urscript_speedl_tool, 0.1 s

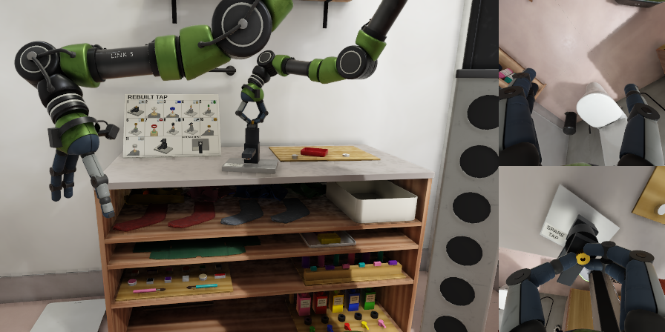R 13 174 1346, 1 100 0, 88 -1 48, 7, tips 0 -14 128, 12 11 130, -12 10 130. L -293 215 595, 0 100 0, 81 0 -58, 126, tips 0 75 145, 12 -74 147, -12 -74 147. Base. Camera 344, 0 24 97, 100 -1 0

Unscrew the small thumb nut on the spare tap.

speedl(in_tool([-0.002, 0.001, 0.007, 0.02, 0.00, -1.73]), a=5) # right
rq_move(247) # right
set_thumb([0.000, -0.016, 0.008]) # right
set_index([0.000, 0.011, 0.012]) # right
set_middle([0.000, 0.012, 0.005]) # right
speedl(in_tool([0.000, 0.000, 0.000, 0.00, 0.00, 0.00]), a=5) # left
rq_move(0) # left
set_thumb([0.000, 0.000, 0.000]) # left
set_index([0.000, 0.000, 0.000]) # left
set_middle([0.000, 0.000, 0.000]) # left
set_base([0.000, 0.000, 0.00])
